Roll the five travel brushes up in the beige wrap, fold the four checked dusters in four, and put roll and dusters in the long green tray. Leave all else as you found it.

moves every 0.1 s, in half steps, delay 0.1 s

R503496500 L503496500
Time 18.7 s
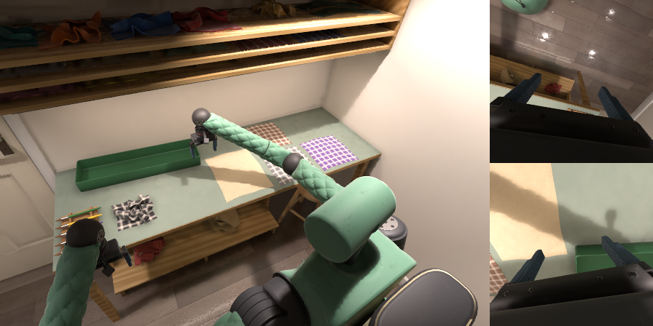C543 R459728509500600500415500448110e573722488 L403715345500600500415500448110e408714232

R503498500
L504498498
Re493496496 Le500490500
Re494492495 Le501486498
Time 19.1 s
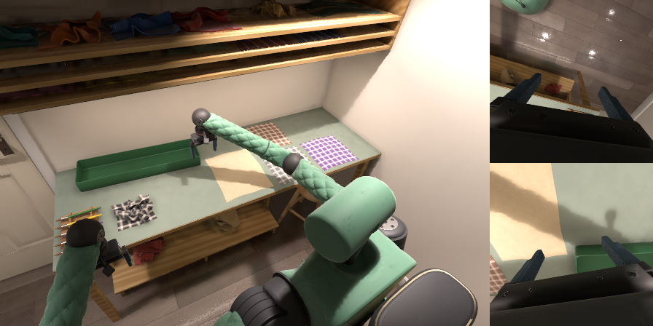C543 R459728510500600500415500448110e573722488 L403715345500600500415500448110e408714232

Re494490495 Le501484498
Re495490493 L503498500e503482497
Re495488493 Le505482497
Re495486493 Le505480497
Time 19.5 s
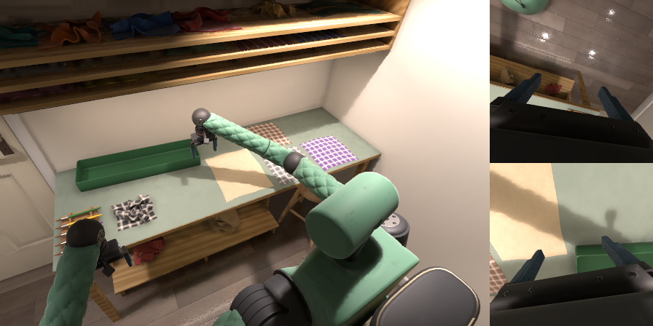C543 R459728510500600500415500448110e574720487 L403715345500600500415500448110e409713231

Re495486493 Le507478495
Re495484493 Le507476495
Re497480492 Le507472495
R503498500e497480492 Le508470494
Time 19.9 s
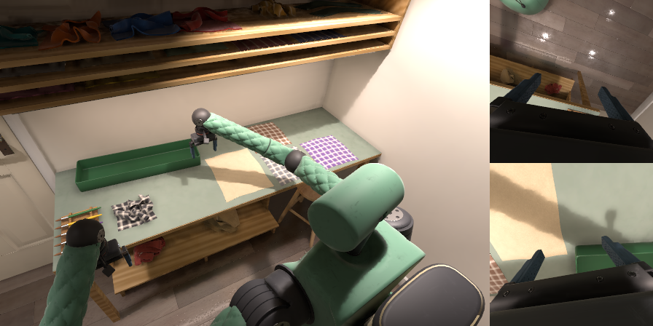C543 R459728510500600500415500448110e575717487 L403715345500600500415500448110e411710230

Re497480492 Le508470494
Re497480492 Le507470495
R501496498e495478490 Le507468495
Re495478490 Le507466495
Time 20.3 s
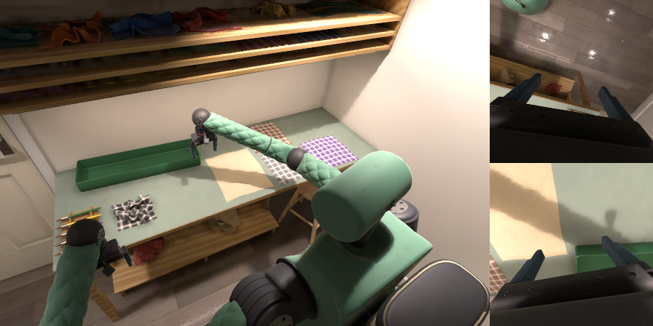C543 R459728510500600500415500448110e577713486 L403715345500600500415500448110e414705228

Re495478490 Le507466495
Re495476490 Le507464495
Re495474490 Le505462494
Re495476490 Le504462495
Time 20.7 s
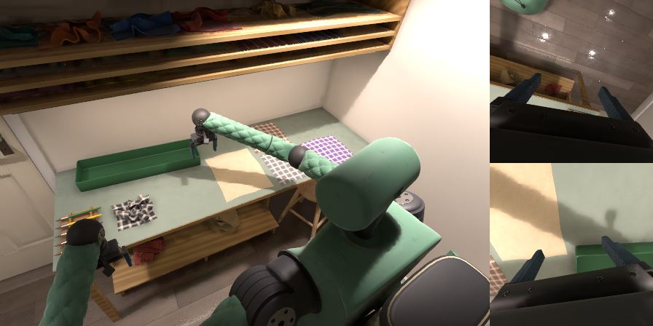C543 R459728510500600500415500448110e578708485 L403715345500600500415500448110e416700226

Re493478489 Le503464497
Re492476491 Le503464497
Re492476491 Le503462497
Re492476491 Le501462498
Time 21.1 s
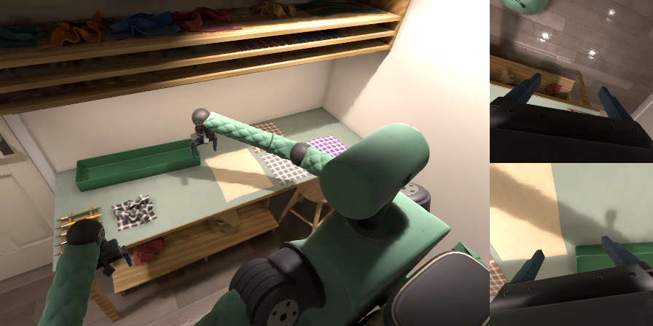C543 R459728510500600500415500448110e579703483 L403715345500600500415500448110e419693224

R504496498e492476491 Le501464498
Re491482489 Le500468500
Re489484491 Le497472503
Re488486492 Le495476503
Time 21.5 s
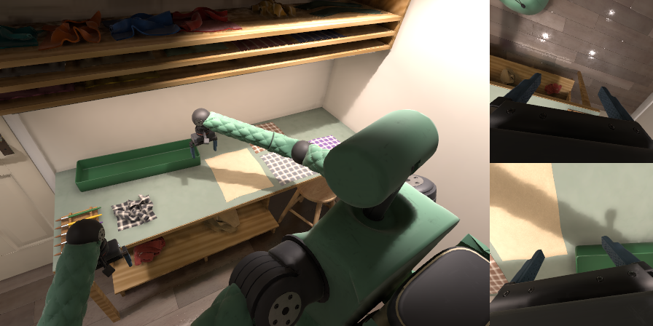C543 R459728509500600500415500448110e580698482 L403715345500600500415500448110e421688223

L501494498
Re488490495 Le493482505
R503494500
hold
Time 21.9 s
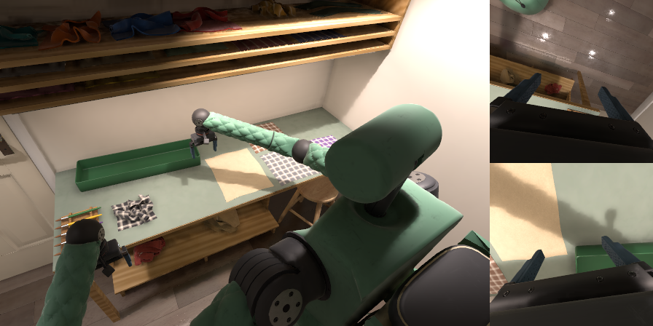C543 R459728509500600500415500448110e580696482 L403715345500600500415500448110e421685222

hold
R501496498
hold
hold
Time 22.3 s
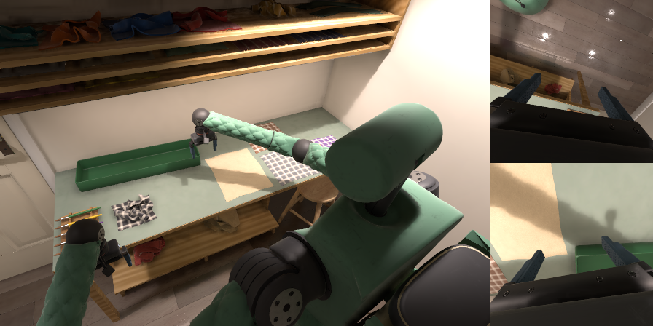C543 R459728510500600500415500448110e580696482 L403715345500600500415500448110e422685222

hold
L503496500
L500498500500502500500
L496498502500504500500
L492500503502506501500e491498511
L486502507502508501500e491504513
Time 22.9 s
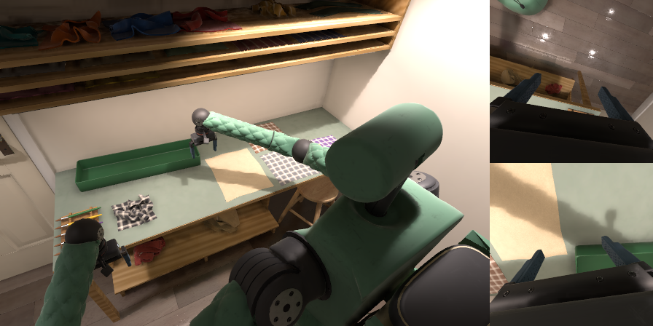C543 R459728509500600500415500448110e580696482 L402715345500600500414500450110e421684223

L484506507501510498500e490504518
L479506509501514498500e489506516
L477508509503516500500e489508519
L474510512503516500500e487510521
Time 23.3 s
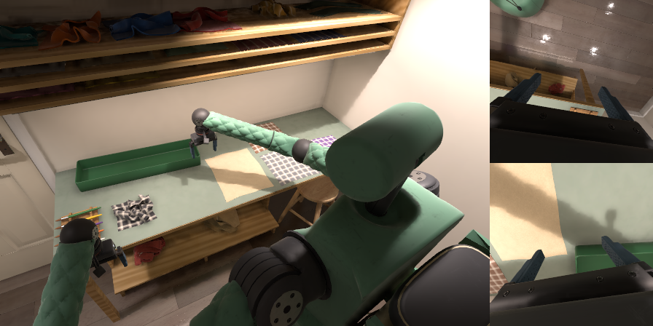C543 R459728509500600500415500448110e580696482 L397717347501600501409501458110e421687225

L471512515503518500500e486510525
L469512515503520500500e487512528
L466514515502524501500e485514530
L466516518502524501500e485516532
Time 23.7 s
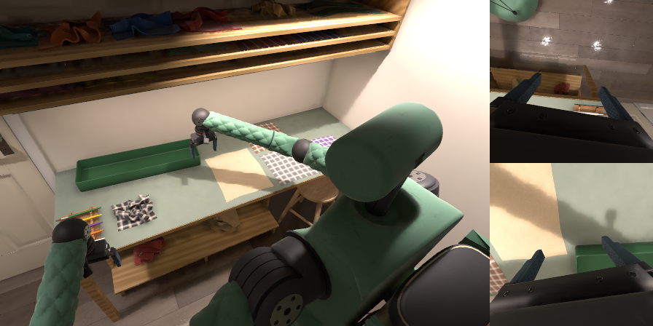C543 R459728509500600500415500448110e580696482 L390721351502600503404503472110e420691229

L463516521503526500500e484516534
L462516523503528500500e484516534
L461518524503528500500e483520541
L459518526502530501500e484522544
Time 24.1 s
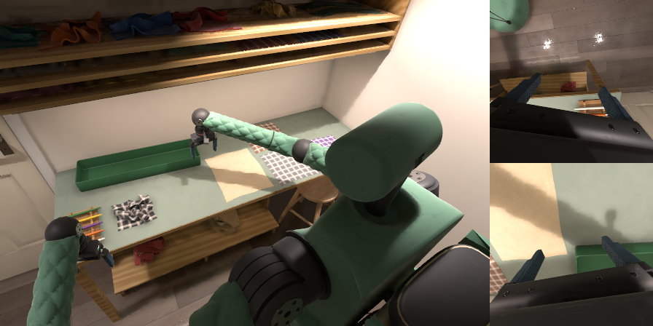C543 R459728509500600500415500448110e580696482 L381726356503600504400503492110e418695235

L461518527503532503500e482520545
L461518530503532503500e482518545
L460518531502532501500e483520551
L463516531502532501500e483518554
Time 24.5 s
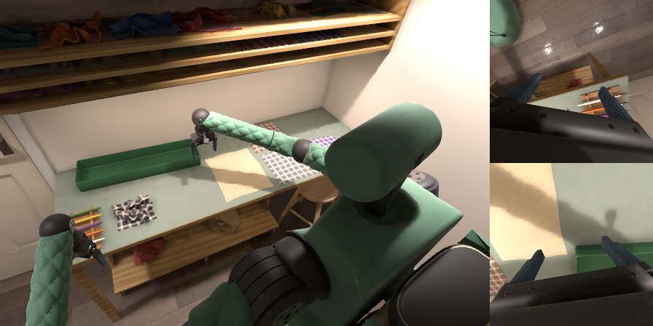C543 R459728509500600500415500448110e580696482 L371731363504600504401503516110e415699243

L464516533503534503500e484518552
L464514533503534503500e483516554
L466512534500532503500e482514555
L467510535500532503500e482514558
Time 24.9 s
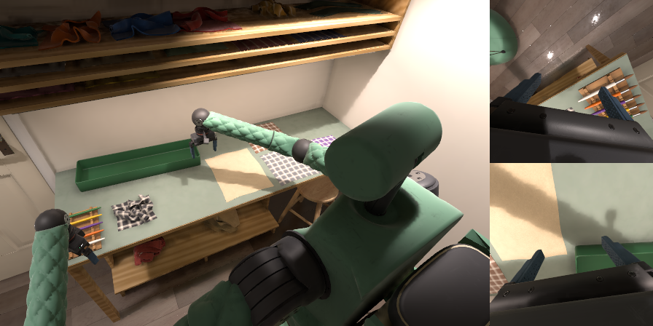C543 R459728509500600500415500448110e581696482 L363735370504600504409502541110e412702252

L469510534500532503500e483512557
L469508534500532503500e484510555
L470506532500532503500e484508555
L474504530500530503500e486508554
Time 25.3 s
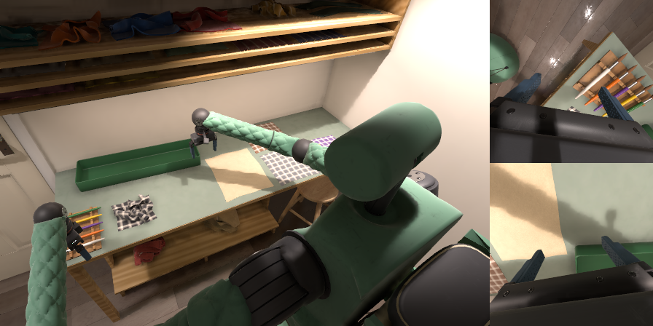C543 R459728509500600500415500448110e581696482 L356738377504600503420501560110e408703262

L475502529499528504500
L477500527499524504500
L478498526500524503500
L480498523500522503500
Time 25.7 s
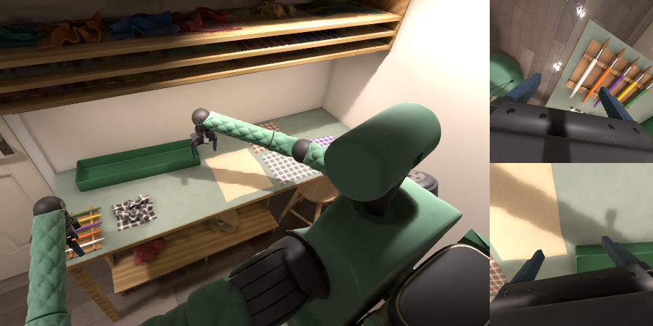C543 R459728509500600500415500448110e581696482 L349739385502600501437500578110e405703271

L483496520500520503500
L484496518500518503500
L489496516500516503500
L490494512499512502500
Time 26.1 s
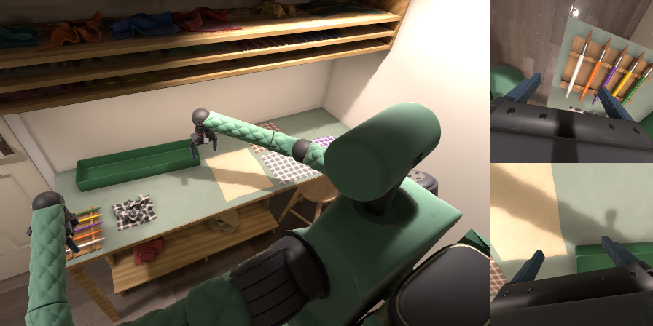C543 R459728509500600500415500448110e581696482 L345740390501600501450500586110e403702277

L492494509499510502500
L496494507
L499496504499504502500
hold
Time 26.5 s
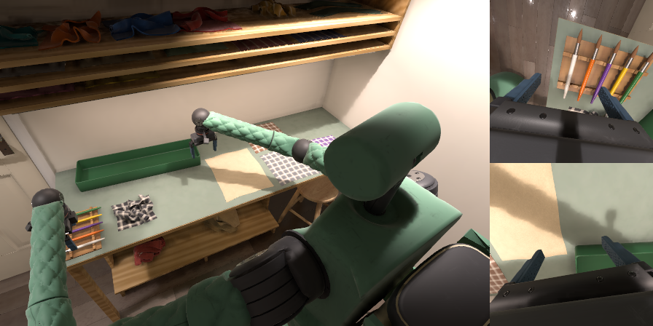C543 R459728509500600500415500448110e581696482 L343739392500600500455500589110e402702280

hold
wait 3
L504494498
L505492497
hold
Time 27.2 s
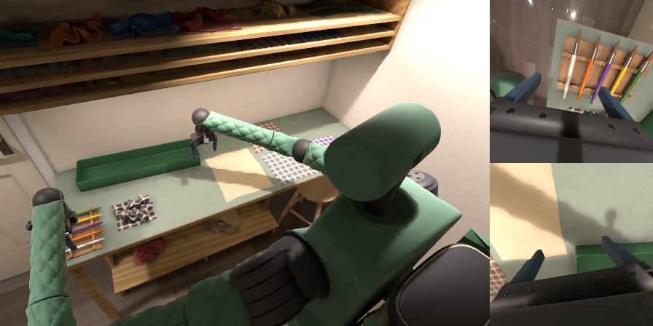C543 R459728509500600500415500448110e581696482 L343739392500600499456500590110e402701281

hold
L503498500500500500481
L501504498
L501510498502500501461
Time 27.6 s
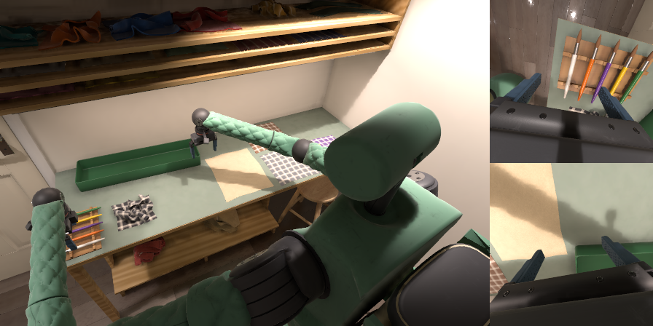C543 R459728509500600500415500448110e581696482 L343739392500600499456501590102e402701281

L501514498
L503516497500500500481
L503518497
L501520498500500500480
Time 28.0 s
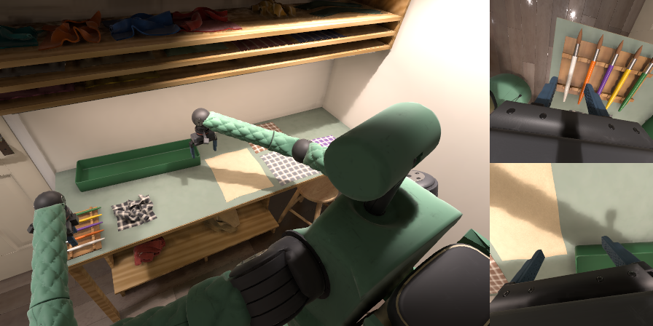C543 R459728509500600500415500448110e581696482 L343743392500600500456500590052e403702280

L501522498
L503522497
L503522497
L503526500
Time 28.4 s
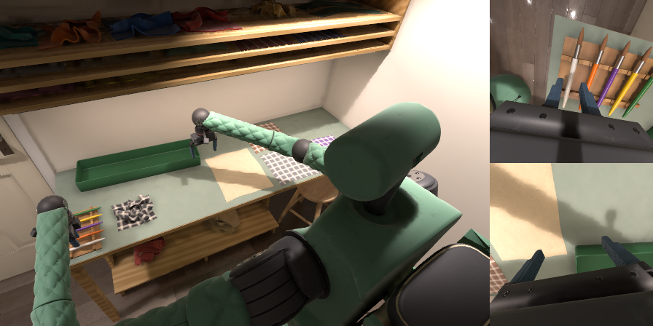C543 R459728509500600500415500448110e581696482 L343749391500600500456500590032e404704280

L503528500
L501528498
L501526498
L504520498
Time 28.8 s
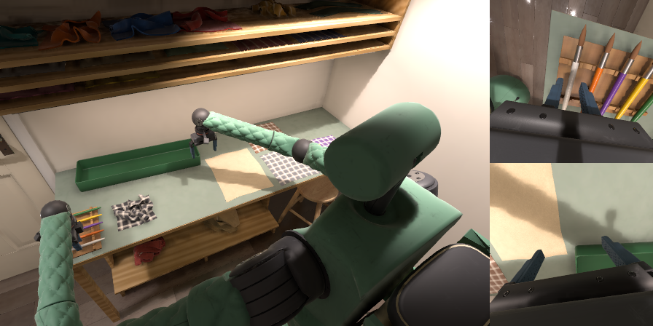C543 R459728509500600500415500448110e581696482 L343756391500600500456500590032e405706281

L504510498
hold
hold
L503496500500500500476
hold
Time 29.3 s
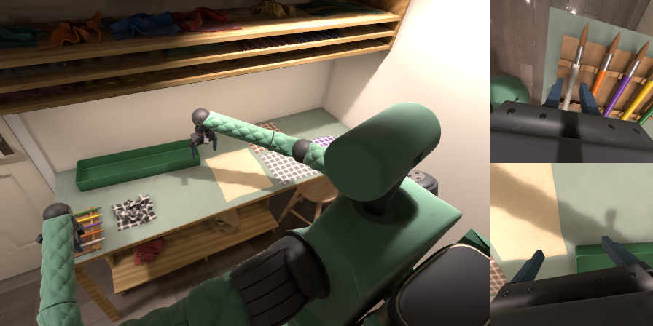C543 R459728509500600500415500448110e581696482 L343759391500600500456500590032e405707281

hold
hold
hold
hold
R514496496 L504474501
